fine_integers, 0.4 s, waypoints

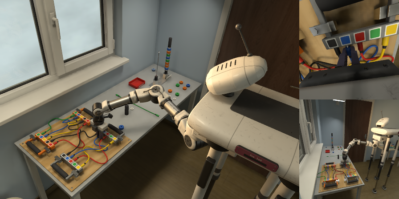R 827 107 46, 0 1 -100, -100 2 0, 12. Base. Camera 7 824 1155, 44 -68 -60, -81 -59 7
82680,10697,4604,-21873,22421,174,1230,0,0,0

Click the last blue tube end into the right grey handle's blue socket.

82809,9177,4612,-21929,22479,27,28,-2,22,16
